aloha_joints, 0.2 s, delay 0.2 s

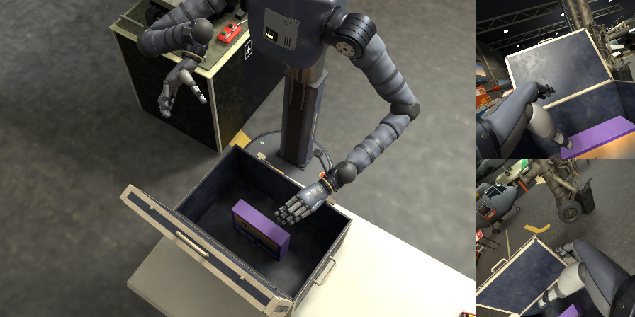R joints 64 30 -47 130 29 -102 142, 539 -61 632, 57 70 -42, 66 -70 -27, 96, tips 15 -12 123, 21 106 124, 4 106 125, -13 107 122, -28 104 102. L joints -14 41 -4 105 96 -11 -42, 517 283 309, 56 -42 -71, -76 6 -64, 96, tips 15 13 123, 21 -106 124, 4 -106 126, -13 -107 122, -28 -102 104. Torso joints 884. Camera 1072 543 1625, -41 -32 -85, -57 82 -4
[-0.245, 0.721, -0.070, 1.838, 1.680, -0.185, -0.730, 1.00, 0.015, 0.013, 0.123, 0.021, -0.106, 0.124, 0.004, -0.106, 0.126, -0.013, -0.107, 0.122, -0.028, -0.102, 0.104, 1.113, 0.520, -0.819, 2.274, 0.504, -1.781, 2.485, 1.00, 0.015, -0.012, 0.123, 0.021, 0.106, 0.124, 0.004, 0.106, 0.125, -0.013, 0.107, 0.122, -0.028, 0.104, 0.102, 0.884]

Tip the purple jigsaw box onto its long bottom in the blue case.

done
